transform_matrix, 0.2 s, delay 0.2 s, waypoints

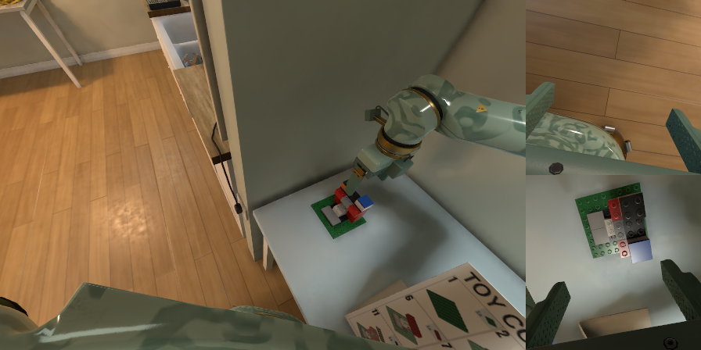R 451 -187 958, 0 0 -100, 56 -83 0, 90. L -59 315 513, -20 30 -93, 84 55 0, 110. Base. Camera 139 12 1362, 58 10 -81, 16 -99 0
right matrix: 0.826 0.563 0.002 0.451 0.563 -0.826 -0.004 -0.187 -0.001 0.005 -1.000 0.958; gripper: 0.090
left matrix: -0.510 0.837 -0.199 -0.059 0.780 0.548 0.304 0.315 0.364 0.000 -0.932 0.513; gripper: 0.110
base: 0.000 0.000 0.000

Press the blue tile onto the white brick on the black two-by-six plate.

right matrix: 0.821 0.570 -0.008 0.443 0.570 -0.821 -0.002 -0.155 -0.008 -0.003 -1.000 0.994
left matrix: -0.510 0.837 -0.199 -0.059 0.780 0.548 0.304 0.315 0.363 -0.001 -0.932 0.513
base: 0.000 0.000 0.001
